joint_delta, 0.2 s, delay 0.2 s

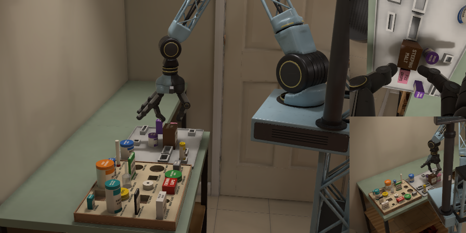R joints 29 28 36 129 -32 32 7, 550 17 129, 0 0 -100, 91 41 0, 41, tips 0 -34 176, 30 123 159, 0 31 178, -30 125 157. Torso joints 517. Camera -118 1474 717, 38 -86 -34, -91 -40 -1

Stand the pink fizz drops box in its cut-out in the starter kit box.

R510520449486493480553500t500500500i500503497m500500500r500500500
